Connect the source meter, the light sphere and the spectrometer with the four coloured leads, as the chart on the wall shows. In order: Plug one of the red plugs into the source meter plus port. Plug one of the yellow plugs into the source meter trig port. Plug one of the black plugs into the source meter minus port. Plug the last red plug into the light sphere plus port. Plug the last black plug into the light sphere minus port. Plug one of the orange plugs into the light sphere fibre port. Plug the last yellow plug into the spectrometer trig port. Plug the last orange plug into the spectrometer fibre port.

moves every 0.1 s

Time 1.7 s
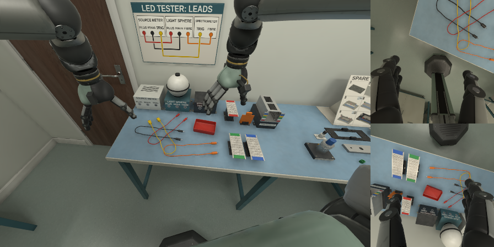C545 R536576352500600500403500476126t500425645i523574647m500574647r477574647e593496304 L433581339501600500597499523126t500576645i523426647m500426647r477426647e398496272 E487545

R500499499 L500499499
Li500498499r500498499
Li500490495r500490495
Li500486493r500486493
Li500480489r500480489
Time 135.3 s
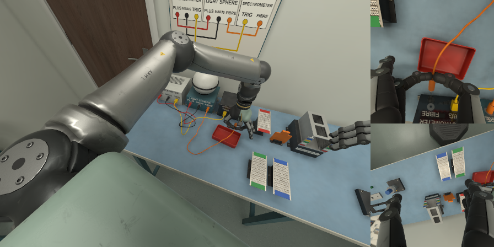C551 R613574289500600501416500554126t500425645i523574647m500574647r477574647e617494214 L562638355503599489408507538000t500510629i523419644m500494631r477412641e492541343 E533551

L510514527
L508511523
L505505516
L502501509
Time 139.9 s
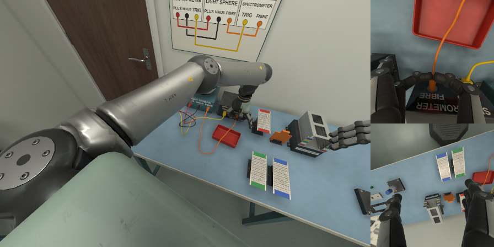C551 R613574289500600501416500554126t500425645i523574647m500574647r477574647e617495215 L570644374504600496408505539000t500511629i523420644m500493631r477415642e508549334 E533551

L496498502502499504500t500512501i500486492m500485500r500487491
L495498500502500504500t500514502i500487491m500485501r500490493
L495498497502500504500t500509501i500492493m500492501
L493497495502500504500t500504500r500496497
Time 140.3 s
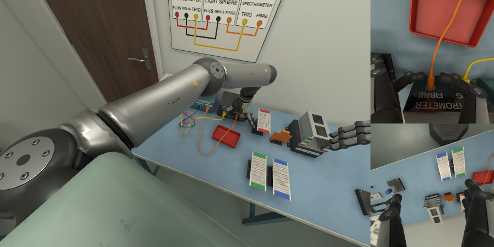C551 R613574289500600500416500554126t500425645i523574647m500574647r477574647e616494214 L568643374498600499407498538026t500523630i523402633m500479631r477403634e511550329 E533551

L493496494i500496496r500495496
L491494493500500501500i500496496r500495496
L488493490t500499500i500496497
L483490488r500498498
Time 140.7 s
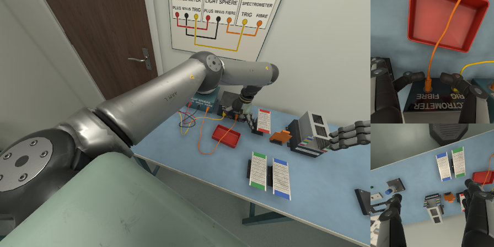C551 R613574289500600501416500554126t500425645i523574647m500574647r477574647e616494214 L566642372495600500408496538028t500524629i523403634m500478631r477399631e507546333 E533551

L479487487500500500500
L476482484i500496496r500498498
L475475480
L476469478i500496497r500497497e470470511
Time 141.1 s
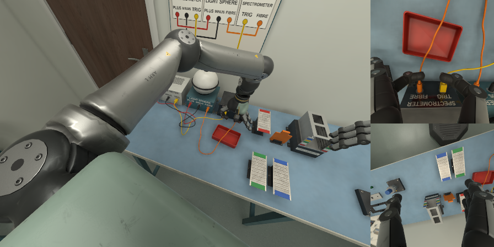C551 R613574289500600500416500554126t500425645i523574647m500574647r477574647e617494214 L558635366495600501408496538027t500523629i523400632m500478631r477400631e492537342 E533551

L477466477e475466505
L480466478e480469501
L484469480i500499499e485470497
L488476484e491477496
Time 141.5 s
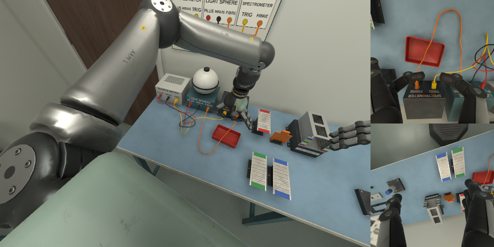C551 R613574289500600501416500554126t500425645i523574647m500574647r477574647e617494214 L548619355496600501408496538027t500523629i523397629m500478631r477400631e482522343 E533551

L492482488
L495489493
L496493496
hold
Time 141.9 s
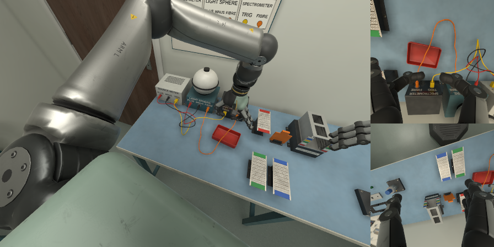C551 R613575289500600500416500554126t500425645i523574647m500574647r477574647e617495214 L546614352495600500408496538027t500523629i523398629m500478631r477400631e479518343 E533551

hold
L499499499
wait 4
L500500500
hold
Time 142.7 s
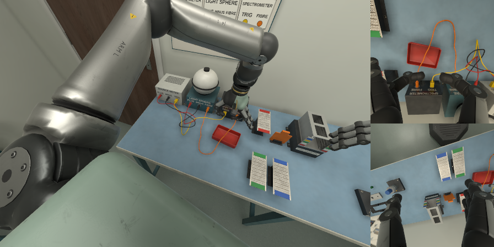C551 R613574289500600501416500554126t500425645i523574647m500574647r477574647e617495214 L546614352495600500408495538027t500523629i523398629m500478631r477400631e479518343 E533551

hold
hold
hold
hold
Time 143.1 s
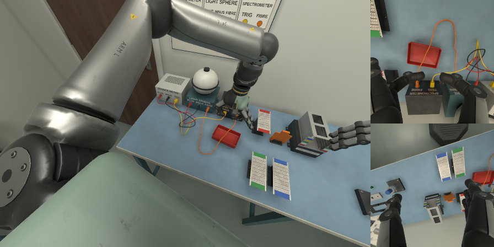C551 R613574289500600501416500554126t500425645i523574647m500574647r477574647e617495214 L546614352495600500408495538027t500523629i523398629m500478631r477400631e479518343 E533551

hold
hold
hold
hold
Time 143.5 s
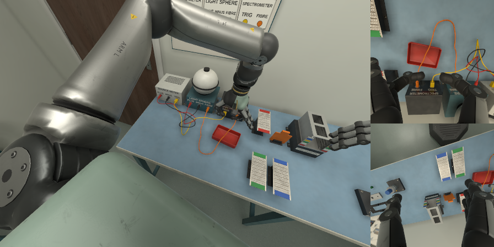C551 R613574289500600501416500554126t500425645i523574647m500574647r477574647e617495214 L546614352495600500408495538027t500523629i523398629m500478631r477400631e479518343 E533551

done
